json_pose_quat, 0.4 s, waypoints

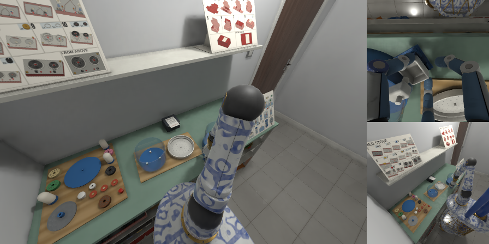R 287 -232 901, 6 0 -100, 49 87 3, 46, tips 0 -34 147, 19 12 144, -31 19 147. Base. Camera 12 110 1622, 63 -36 -69, -50 -87 0
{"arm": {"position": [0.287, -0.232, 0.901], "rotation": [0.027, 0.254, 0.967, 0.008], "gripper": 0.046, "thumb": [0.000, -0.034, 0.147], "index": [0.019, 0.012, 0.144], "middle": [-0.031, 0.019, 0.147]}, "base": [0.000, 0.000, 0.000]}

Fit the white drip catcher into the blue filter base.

{"arm": {"position": [0.282, -0.232, 0.895], "rotation": [0.069, 0.253, 0.965, 0.004], "gripper": 0.031, "thumb": [0.000, -0.025, 0.145], "middle": [-0.024, 0.009, 0.144]}}
